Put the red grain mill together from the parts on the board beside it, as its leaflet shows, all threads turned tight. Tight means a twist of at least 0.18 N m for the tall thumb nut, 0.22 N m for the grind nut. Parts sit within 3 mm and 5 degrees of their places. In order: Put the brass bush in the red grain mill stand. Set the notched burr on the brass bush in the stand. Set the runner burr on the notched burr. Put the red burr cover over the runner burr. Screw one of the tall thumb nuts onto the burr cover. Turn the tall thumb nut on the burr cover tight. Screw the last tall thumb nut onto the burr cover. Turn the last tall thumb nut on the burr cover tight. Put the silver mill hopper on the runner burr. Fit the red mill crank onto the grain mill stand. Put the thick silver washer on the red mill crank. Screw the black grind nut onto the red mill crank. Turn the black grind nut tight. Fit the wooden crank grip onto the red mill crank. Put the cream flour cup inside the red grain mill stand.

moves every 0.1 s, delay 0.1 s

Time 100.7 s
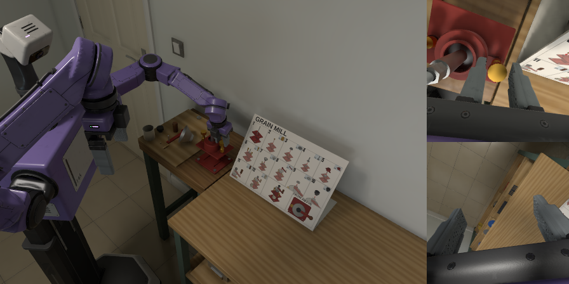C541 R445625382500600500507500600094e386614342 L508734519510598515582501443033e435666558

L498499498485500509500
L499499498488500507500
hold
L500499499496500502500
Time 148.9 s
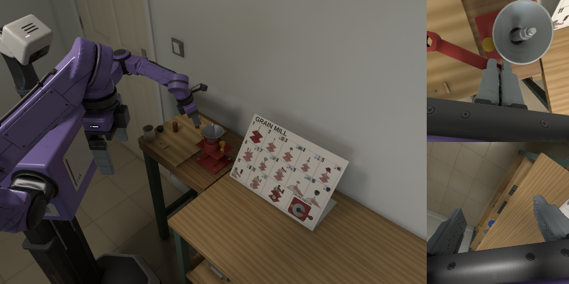C541 R445625382500600500507500600094e387614342 L485714529529595512540499408007e407665575

L537458471500476500500
L537458470500476499500
L537458471500476499500
L536458471501476499500
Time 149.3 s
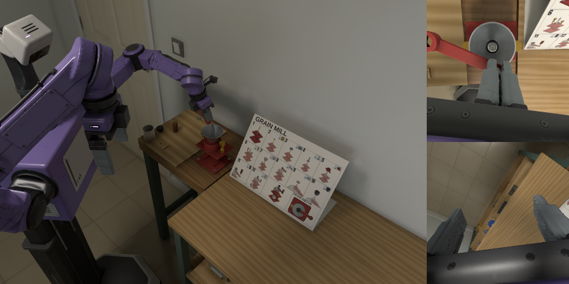C541 R446625382500600500507500600094e387614342 L497701519525595520563500422007e424656564

L535465472501476499500
L533476473501478500500
L528498478500481500500
L522518483500486500500
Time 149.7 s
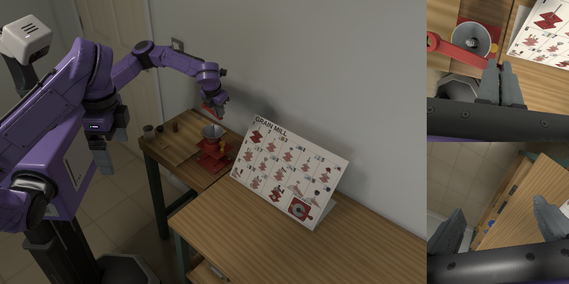C541 R445625382500600500507500600094e387614342 L507691512519595525579500439007e434649553

L514533490500491499500
L507539495500495499500
L503538498
L500534499
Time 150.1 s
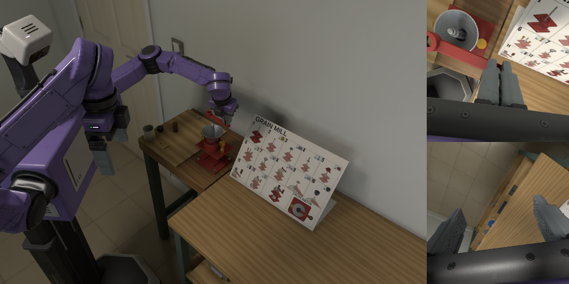C541 R446625382500600500507500600094e387614342 L513699507516595528587500450007e440652547

L499523500
hold
hold
hold
